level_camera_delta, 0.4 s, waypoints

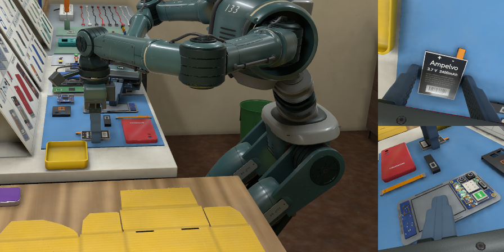R -178 469 1452, -9 43 -90, -100 -1 10, 0. L -192 474 1231, 1 100 0, -18 0 98, 63. Base. Camera 487, 2 34 94, 100 -5 0

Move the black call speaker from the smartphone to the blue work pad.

R500514502505500498500 L499496499500500500501 B500500500
